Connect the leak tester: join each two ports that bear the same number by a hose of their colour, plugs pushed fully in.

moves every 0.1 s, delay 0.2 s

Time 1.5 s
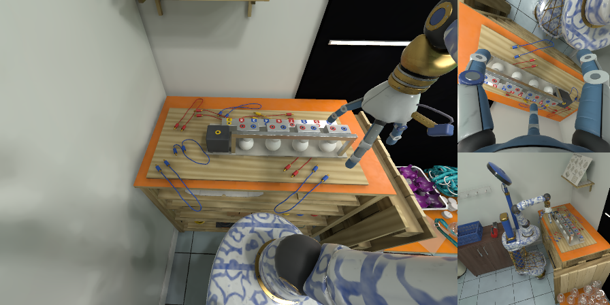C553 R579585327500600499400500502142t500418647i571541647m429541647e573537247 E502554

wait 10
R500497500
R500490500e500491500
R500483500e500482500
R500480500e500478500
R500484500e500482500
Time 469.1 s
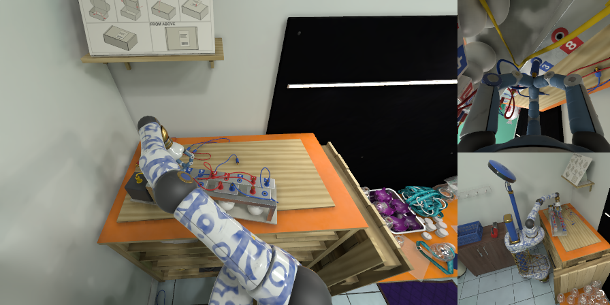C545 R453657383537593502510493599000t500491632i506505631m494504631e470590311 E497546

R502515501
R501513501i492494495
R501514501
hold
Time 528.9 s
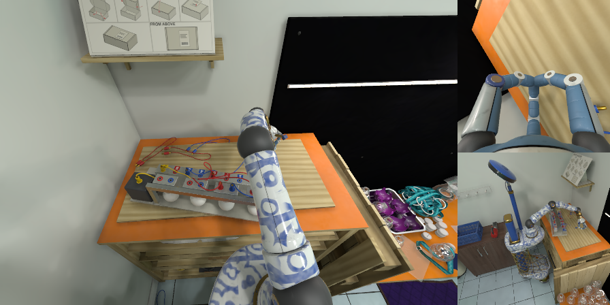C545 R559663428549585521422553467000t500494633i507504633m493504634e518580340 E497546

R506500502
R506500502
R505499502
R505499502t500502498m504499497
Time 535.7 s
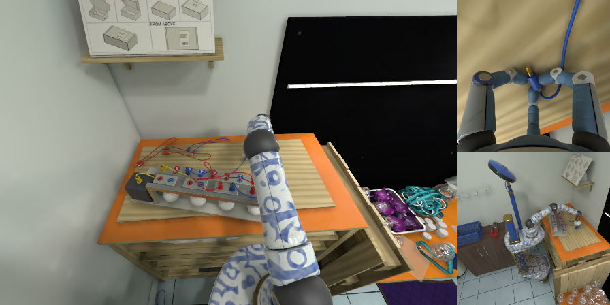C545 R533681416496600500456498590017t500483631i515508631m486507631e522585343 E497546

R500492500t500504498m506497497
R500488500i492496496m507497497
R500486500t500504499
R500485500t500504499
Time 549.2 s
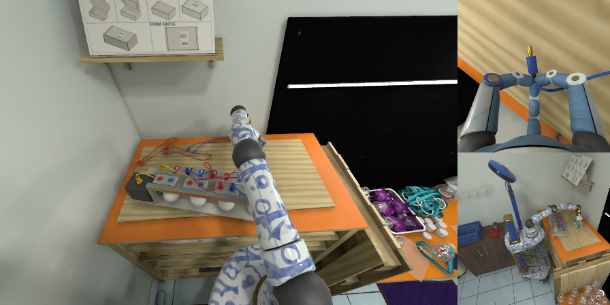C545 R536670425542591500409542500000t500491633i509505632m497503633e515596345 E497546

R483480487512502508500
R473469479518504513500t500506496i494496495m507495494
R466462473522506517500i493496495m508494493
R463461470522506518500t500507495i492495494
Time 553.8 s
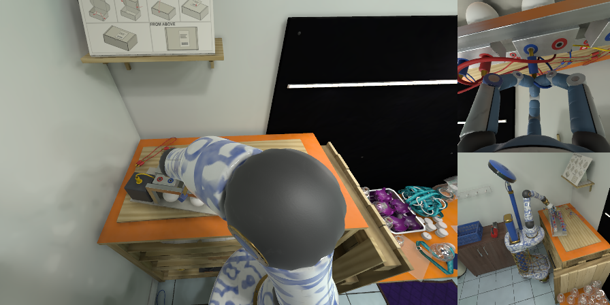C545 R475634357510585551434468567000t500492632i508506631m498503632e513535274 E497546

R498500492490500502500
R498501493491500502500
R499501495494500501500
hold
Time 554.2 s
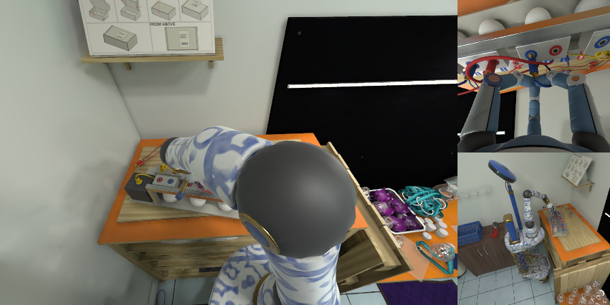C545 R474633354508592539434475571000t500493631i509506631m498503632e515534276 E497546

hold
hold
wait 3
R500503501
R501508501
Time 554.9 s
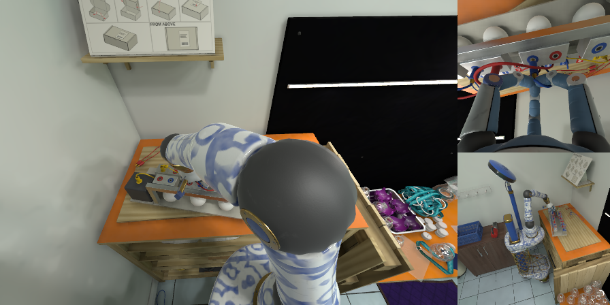C545 R474633353508593537434477572000t500493631i509506631m498503632e515534276 E497546

R501512501
R501512502
R501513502500500500500
R500514503m507493494
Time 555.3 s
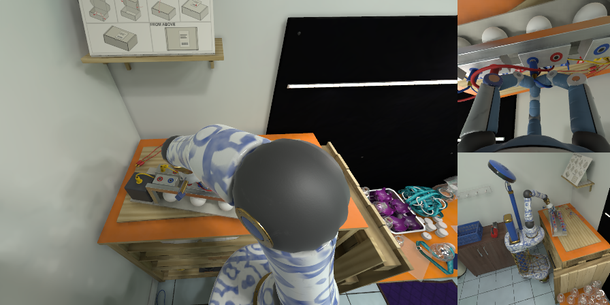C545 R474635353507593537434477572000t500493630i509506630m498504631e513535277 E497546

R501515504t500503500i495495499m504495497
R501514504t500501502i497496501m503496499
hold
hold
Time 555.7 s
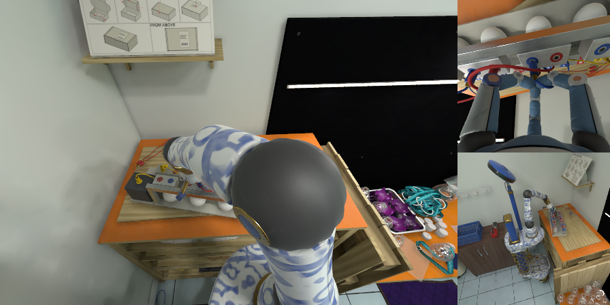C545 R474636354506593537434476571000t500493628i509507629m498504630e513535278 E497546

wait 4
R501515504
R501515505
R500516505
R499516505
R499516503
R499516501
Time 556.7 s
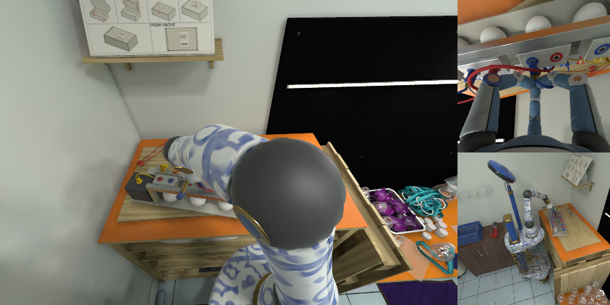C545 R474636354506593537434476571000t500493628i509507628m498504629e513535278 E497546

R500516501
R501516502
R502516504
R503516505
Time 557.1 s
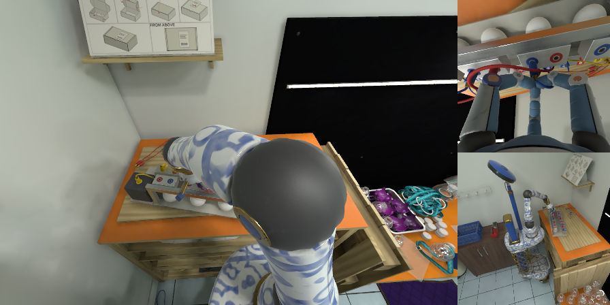C545 R474636353506593537434476571000t500493628i509507628m498504629e513535278 E497546

R502516506
R501516507
R500517506
R500517504
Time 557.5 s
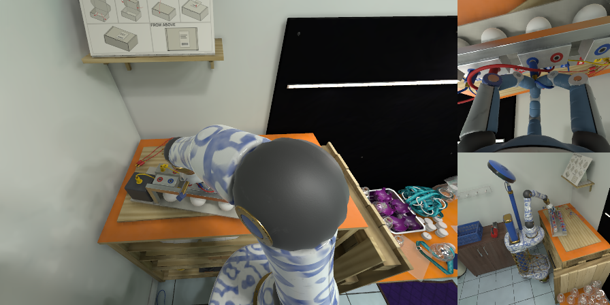C545 R474636354506593537434476571000t500493628i509507628m498504629e513535278 E497546

R500517503
hold
hold
R501516505
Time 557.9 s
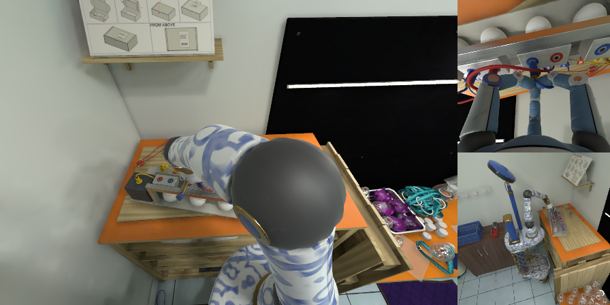C545 R474636354506593537434476571000t500493628i509507628m498504629e513535278 E497546

R501516507
R500517508
R498517505
R497517501
R497517499
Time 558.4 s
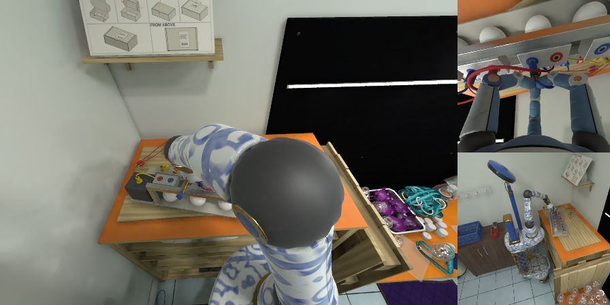C545 R474636355506593537434476571000t500493628i509507628m498504629e512535278 E497546

R500517499
R503516500
R504516503
R505516506t500502502i495495501m505494499
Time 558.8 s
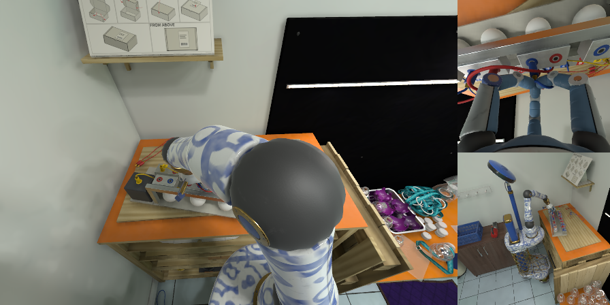C545 R473636353506593537434476571000t500493628i509507628m498504629e513535277 E497546

R503513508
R501515509
R500516507t500501502i497496501m503495499
R499517503
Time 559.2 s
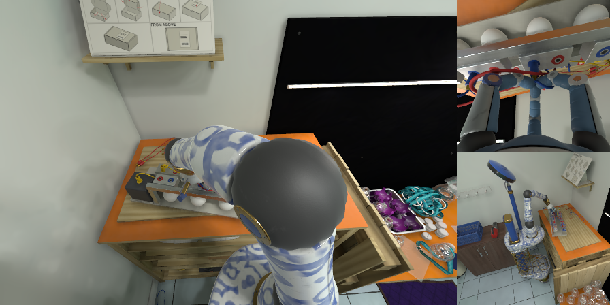C545 R474637354506593537434476571000t500493628i509507629m498504630e513535278 E497546

R499517502
hold
Rt500502502i496496501m504495499
Rt500503502i495495501m505495499
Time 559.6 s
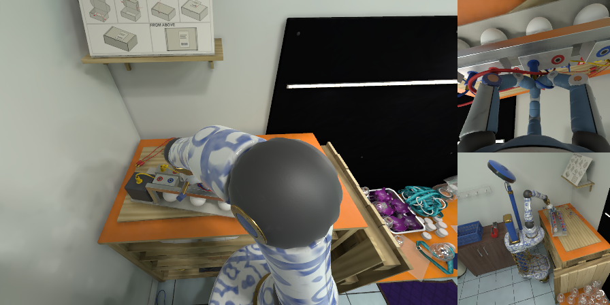C545 R474637354506593537434476571000t500493628i509507628m498504629e512535278 E497546

Ri494495500m506494498
R499504503500500500500
R499508504500500499500t500504501i493494499m507493497
R500509504t500502500i495496498m504495497
R500505502t500492502i504501501m493502500
